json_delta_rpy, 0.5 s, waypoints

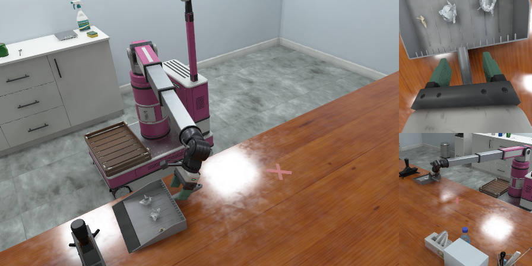R 328 1172 817, 50 -6 -87, -11 -99 1, 66. Camera 693 2001 1703, -41 -71 -57, -84 53 -6

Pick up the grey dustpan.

{"arm": {"position": {"x": 0.9, "y": 4.9, "z": -33.0}, "rotation": {"roll": 0.1, "pitch": 0.0, "yaw": 0.3}}}
